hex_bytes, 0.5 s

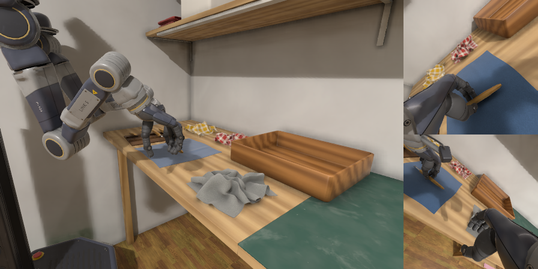R -111 201 563, 0 100 0, 82 0 58, 44, tips 15 18 124, 21 76 125, 4 76 125, -12 77 122, -28 79 109. L -117 284 861, 0 100 0, -82 0 -57, 8, tips 15 -34 124, 24 -57 125, 6 -57 125, -10 -42 56, -22 -42 51. Base. Camera 1070, 0 27 96, 100 -1 0

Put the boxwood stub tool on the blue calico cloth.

8008008008008008008BA80080080080080080080080080080080080080080080080480085A800800800FFF800800800800800800800800800800800800800800800800800800
